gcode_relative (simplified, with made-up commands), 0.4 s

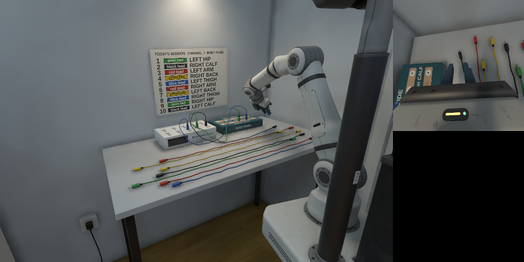R 666 -116 116, 25 -64 -72, -96 -26 -11, 23. Base. Camera -399 573 427, 92 -22 -32, -24 -97 -4

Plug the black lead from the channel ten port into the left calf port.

G91 G1 X8.0 Y-29.0 Z-53.2 A-6.5 B3.5 C5.4 S23.5
